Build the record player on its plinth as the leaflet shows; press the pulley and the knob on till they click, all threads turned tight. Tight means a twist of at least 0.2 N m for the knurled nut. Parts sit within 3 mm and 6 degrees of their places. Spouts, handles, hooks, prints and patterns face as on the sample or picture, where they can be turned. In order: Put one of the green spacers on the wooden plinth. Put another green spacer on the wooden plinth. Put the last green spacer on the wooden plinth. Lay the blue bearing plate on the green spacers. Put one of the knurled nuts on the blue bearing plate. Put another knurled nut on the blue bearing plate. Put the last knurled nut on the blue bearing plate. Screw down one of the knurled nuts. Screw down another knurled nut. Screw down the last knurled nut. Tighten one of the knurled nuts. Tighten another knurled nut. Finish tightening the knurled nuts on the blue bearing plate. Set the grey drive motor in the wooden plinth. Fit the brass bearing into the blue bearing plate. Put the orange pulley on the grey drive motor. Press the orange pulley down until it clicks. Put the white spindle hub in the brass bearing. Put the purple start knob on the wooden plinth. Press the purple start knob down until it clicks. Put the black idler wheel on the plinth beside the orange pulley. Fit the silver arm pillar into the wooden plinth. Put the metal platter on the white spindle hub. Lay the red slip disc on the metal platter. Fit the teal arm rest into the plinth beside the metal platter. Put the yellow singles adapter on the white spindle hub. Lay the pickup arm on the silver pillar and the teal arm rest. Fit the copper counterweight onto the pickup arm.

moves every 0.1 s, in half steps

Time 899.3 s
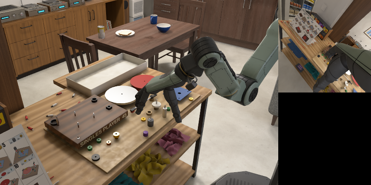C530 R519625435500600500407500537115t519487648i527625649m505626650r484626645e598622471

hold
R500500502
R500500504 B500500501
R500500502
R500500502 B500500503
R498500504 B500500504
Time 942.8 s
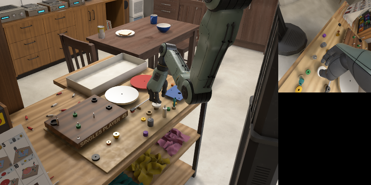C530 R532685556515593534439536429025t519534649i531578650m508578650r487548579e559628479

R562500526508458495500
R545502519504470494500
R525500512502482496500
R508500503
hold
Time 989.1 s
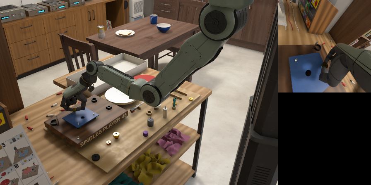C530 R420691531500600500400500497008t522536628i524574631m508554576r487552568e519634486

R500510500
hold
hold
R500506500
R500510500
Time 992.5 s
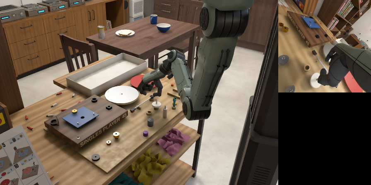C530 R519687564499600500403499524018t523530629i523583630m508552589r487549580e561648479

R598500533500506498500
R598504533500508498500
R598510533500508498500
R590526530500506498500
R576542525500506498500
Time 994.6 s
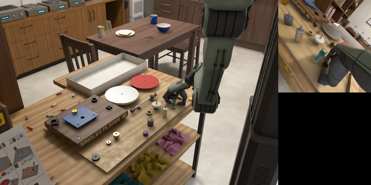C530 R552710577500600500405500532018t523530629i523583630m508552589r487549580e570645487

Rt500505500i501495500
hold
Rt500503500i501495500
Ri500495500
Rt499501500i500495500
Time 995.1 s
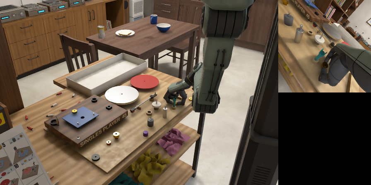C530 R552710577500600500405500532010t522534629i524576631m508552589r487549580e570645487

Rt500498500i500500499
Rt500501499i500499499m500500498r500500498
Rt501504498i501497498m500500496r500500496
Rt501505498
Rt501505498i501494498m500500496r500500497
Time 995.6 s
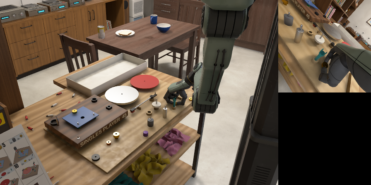C530 R552710576500600500405500532009t522536628i524575630m508552585r487549576e570645487

Rm500500496r500500497
R500494500m500500496r500500497
R500472500t500504499m500500496r500500497
R498446498m500500496r500501497
R485428491m500500496r500501497
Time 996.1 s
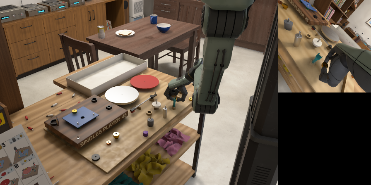C530 R552701576500600500405500532008t522536628i524574630m508552579r487550571e570646487

R465422481
R442432470m500501498r500501497
R425446459
R411466452
R407482449
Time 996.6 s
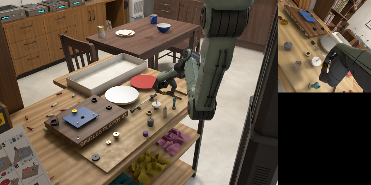C530 R533686566501600500405501532009t522536628i524574630m508553576r487551568e565648478

R406494447
R406500447
R406502447
R405500449
R406500447
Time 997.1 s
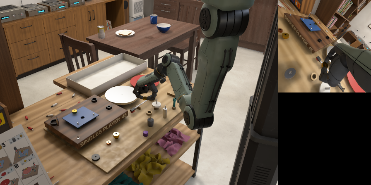C530 R507686551501600500405501532009t522536628i524574630m508553576r487551568e561651468

R407500447
R407500449
R405500449
R406500447
R406500447
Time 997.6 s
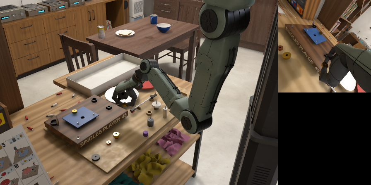C530 R480686536501600500405501532009t522536628i524574630m508553576r487551568e558651463

R405500449
R405500449
R405500449
R405500449
R405500449
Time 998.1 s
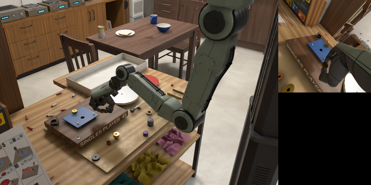C530 R454686521501600500405501532009t522536628i524574630m508553576r487551567e550650464

R405498449
R405498449
R411500452
R429500461
R448498472
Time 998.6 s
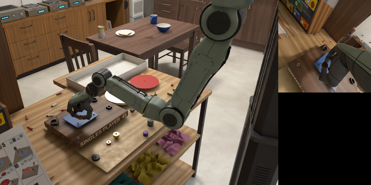C530 R431686508501600500405501532009t522536628i524574630m508553576r487551567e537647466

R473498486
hold
hold
hold
R500514502
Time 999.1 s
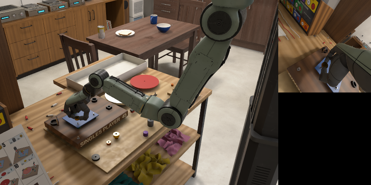C530 R429686508500600500405500532009t522536628i524574630m508553576r487551567e535646466

R500528502
R502528500
R502520500
hold
R500502500
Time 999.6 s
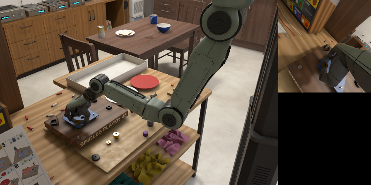C530 R429692508500600500405500532009t522536628i524574630m508553576r487551567e536647466

hold
hold
R500504500
R500510500
hold
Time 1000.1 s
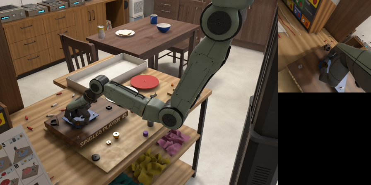C530 R429693508500600500405500532008t522536628i524574630m508553576r487551567e536647466

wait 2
Rt501503499i501496499r500501500
Rt500501500i500499500
Rt500499500i500501500r500499500
R500500500r500499500
Rt500499500
R502496502t500499500i500501500
R508478505500502500500t500496501i500503500
R519460511500506500500t500494500i499507499m500499504r500499503
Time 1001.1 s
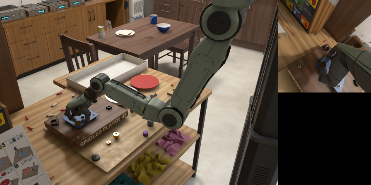C530 R430690508500600500406500533014t522532629i524578630m508553576r487550568e537647466

R550468526500516500500t500496500i499506500m500500507r500499506
R579490542500524500500m500500507r500499506
R593500549500528500500m500500507r500499507
R595500551500528500500m500500506r500499506
R593500551500528500500m500500505
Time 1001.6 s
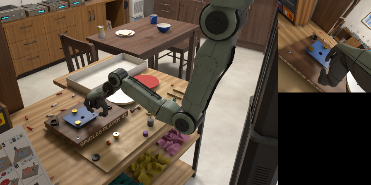C530 R453687520499600500416499554019t522529629i523583630m508553588r487548578e549650462

R593500551500528498500r500500502
R593502549500528498500r500500501
R593502551500530498500
R593500551500530498500
R593500551502528498500
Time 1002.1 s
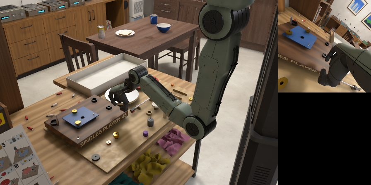C530 R479687534499600500434500575019t522529629i523583630m508553589r487548579e560652457

R593500551502528498500
R593500551500528498500
R593502551500528498500
R593502551502528498500
R593500551502530498500
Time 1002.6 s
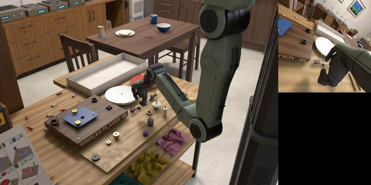C530 R504687548499600500456500590019t522529629i523583630m508553589r487548579e565652452

R593500551500530498500
R595500551500528498500
R595500551500528498500
R593502551500530498500
R593502551502530498500
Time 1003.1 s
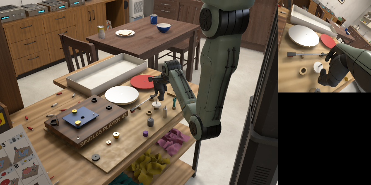C530 R530687562499600500482500598019t522529629i523583630m508553589r487548579e565652454

R593500551502528498500
R593500551500528498500
R595500551500528498500
R595502551500528498500
R593510551500530498500
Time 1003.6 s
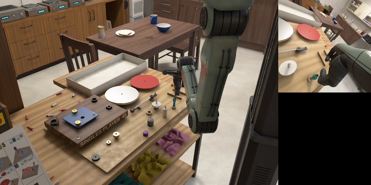C530 R556687576499600500509501600019t522529629i523583630m508553589r487548579e564651462

R591518551502530496500
R585530548502526496500
R579542542500524498500
R560544532500518498500
R540536523502512498500
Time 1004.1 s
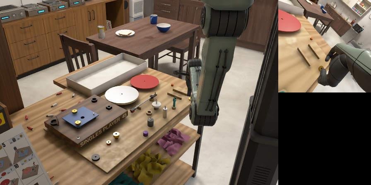C530 R576697587500600499530501595019t522529629i523583630m508553589r487548579e566650471

R519520511
R506506502
hold
hold
R500518500500502500500
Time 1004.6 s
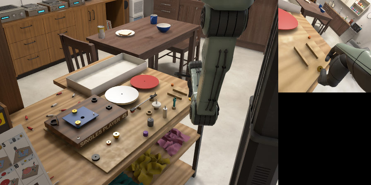C530 R577699588500600500532500595019t522529629i523583630m508553589r487548579e567650472

R502534498
R502538498
R502534498
R502528498
R500522500
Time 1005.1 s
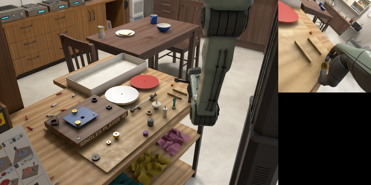C530 R578709587500600500532500595019t522529629i523583630m508553589r487548579e567650472

R500514500
R500504500
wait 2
Rt500504500i500497500
Rt500505500i500495500
hold
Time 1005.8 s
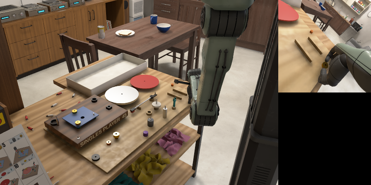C530 R578710588500600500532500595015t522532629i523580630m508553589r487548579e567650471

Ri501495500
R500498500t500501500i501496500
Rt500501500i501496500
Rt500503500i500495500
Rt500500499i500499499
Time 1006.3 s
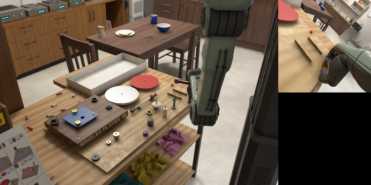C530 R578709588500600500532500595010t522535629i524575631m508553589r487548579e567650472

Rt500502498i500498498m500500498r500500498
Rt501505498i501496498m500499496r500500496
hold
Rt500505498i501494498m500500496r500500496
R496496498t500505498m500500496r500500497
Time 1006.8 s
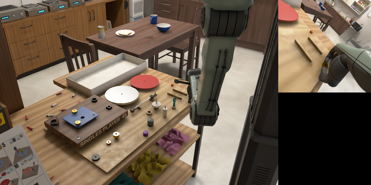C530 R578709588500600500532500595008t523536628i524574630m508552585r487548575e567650472

R483480491i501494498m500500496r500500497
R467460486500498500500m500500496r500501497
R449440478m500500496r500501497
R438428472500498500500
R428432467500496500500m500501497r500501497
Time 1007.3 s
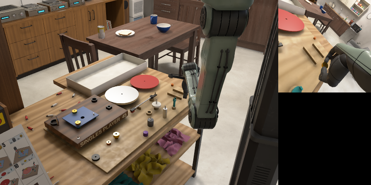C530 R567697583500600501531499595008t523536628i524574631m508552579r487549570e565651467

R420442464
R414454462498496500500
R409470459m500501499r499502499
R405484457498496502500
R403494457498496502500
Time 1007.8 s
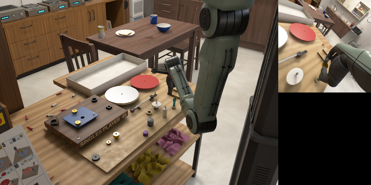C530 R544686572501600501528499596008t523536628i524574631m508554576r486552567e562651461

R403498457498496502500
R403500457498496502500
R403502457500496502500
R403502457500496500500
R403500455498496500500
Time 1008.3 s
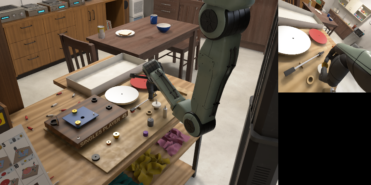C530 R517686559501600501525499597008t523536628i524574631m508554576r486552567e560651460

R403500457498494502500
R403500457
R403500457498496502500
R403500457498496502500
R403500457500496502500
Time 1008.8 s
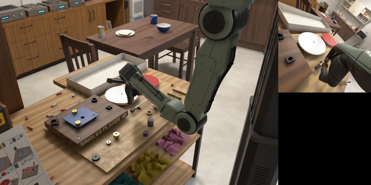C530 R490686547500600501521499598008t523536628i524574631m508554576r486552567e552650463

R405500457500496500500t500504499i501493496
R405500457498496500500
R403498457498496502500
R405498457498496502500
R407500457498496502500
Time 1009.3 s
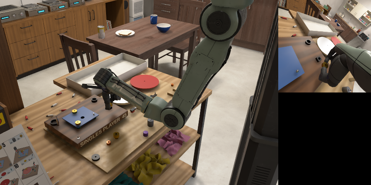C530 R463686535501600501518499598009t523536628i524574630m508554576r486552567e537647466

R411500460500496502500
R426498467500496502500
R448498476
R475498488
hold
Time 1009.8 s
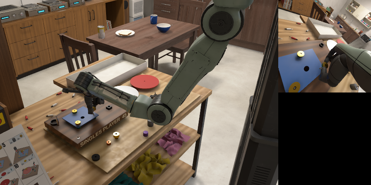C530 R445686526500600501516499599009t523536628i524574630m508554576r486552567e525642466

hold
hold
R500514500500498500500
R498528500
R500528498
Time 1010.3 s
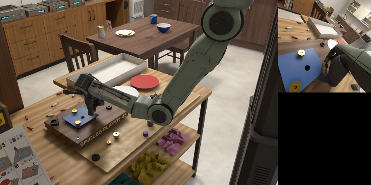C530 R446689526500600500515500599009t523536628i524574630m508554576r486552567e525643466

R500520498
R500510500
hold
hold
R500504500
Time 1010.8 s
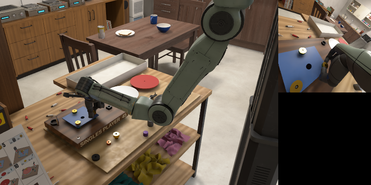C530 R446692526500600500515500599009t523536628i524574630m508554576r486552567e526643466

R500510500
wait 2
Rt499504499i501495498
Rt500501500i500498500
Rt500499500i500501500
hold
Rt500499500
R500496500t500499500i500501500
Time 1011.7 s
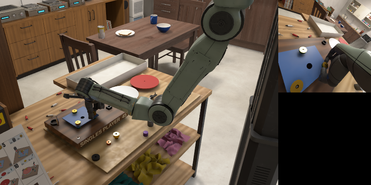C530 R446693526500600500515500599011t523534629i524575630m508554576r486552567e526643466

R498474500t500496500i499503500
R492452497t500494500i499507500m500499504r500498503
R482450493t499497500i499505500m500499507r501497507
R477462490m500500507r501497508
R482480495t500502500m499500507r500499507
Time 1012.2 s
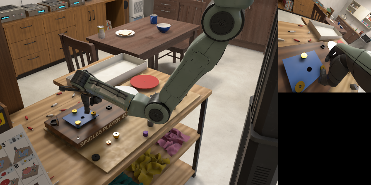C530 R442682525500600501515500599018t522530629i523581630m508553583r487549575e522641467

Rm499499506r500500505
R500500500m500499505
Rr500500502
Ri500501501
Rt515506503i500510504m500501507r500499502
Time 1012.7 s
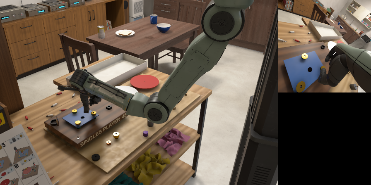C530 R441682525500600500515500599017t523531629i523582631m508552589r486549579e521641467

Rt542528500i500541510m498513537r500499519
Rt555550486i503568500m496563560r496530556
Rt541566469i510572481m498615533r492592555
Rt505566460i510541481m500613491r492616518
Rt486546469i508514490r495591478
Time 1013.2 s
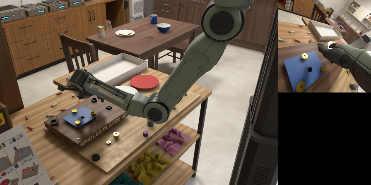C530 R441682525500600500515500599039t581611598i532665622m505672633r478651636e521641467

Rt490520485i504507493m501513490r500530484
Rt498502498i498493507m500491507r500505495
Rt499482511i489457528m499444524r501476514
Rt487465517i489416533m500395501r504418514
Rt472451511i495404516m502396461r508389473
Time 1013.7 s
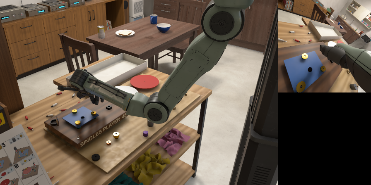C530 R441682525500600500515500599000t563597605i522605653m505590643r481606643e521641467

Rt463450496i499439502m503438444r507416444
Rt471466495r504468447
Rt485483495i500496499m501496488r501496476
Rt491495496i501496499m500499493r500500492
R500500500500498500500t497498496
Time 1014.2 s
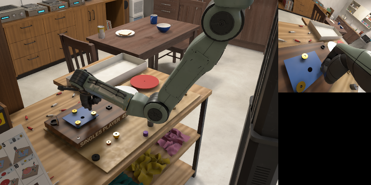C530 R441682525500600500515500599000t529554599i523562650m508553591r486548581e521641467

R500500498502486500500t498499497i500496499m500500497
R498500498506474500500i500496499
R498500498510462503500
R500502498512452505500
R500504498512448507500
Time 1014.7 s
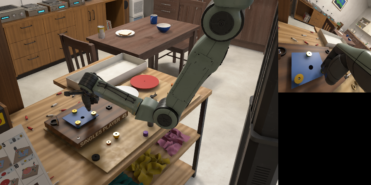C530 R441683525497600507481492598000t528553597i523557649m508553590r486548580e530645464

R500504498511448509500
R500504498509448509500
R500504498507448509500
R502504500507448511500
R502504500507448513500
